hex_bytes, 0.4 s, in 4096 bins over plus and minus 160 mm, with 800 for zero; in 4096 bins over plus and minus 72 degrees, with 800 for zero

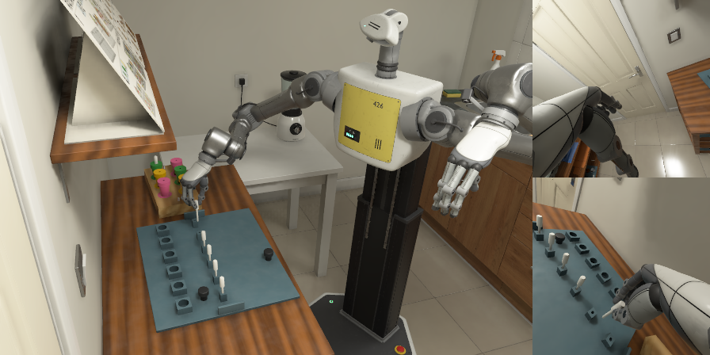R -225 893 1384, 0 100 0, -75 0 -67, 6, tips 17 40 134, 26 62 136, 6 60 135, -11 45 62. L 385 475 784, 0 100 0, 73 0 68, 104, tips 9 10 133, 25 -112 135, 7 -113 135, -11 -113 131. Base. Camera 1901, 1 49 87, 100 -2 0

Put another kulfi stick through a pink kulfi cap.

40266A64E8068098B1FFF7F37FE80280080080080080080080080A7F48098047FC800800800000800800800800800800800800800800800800800800800
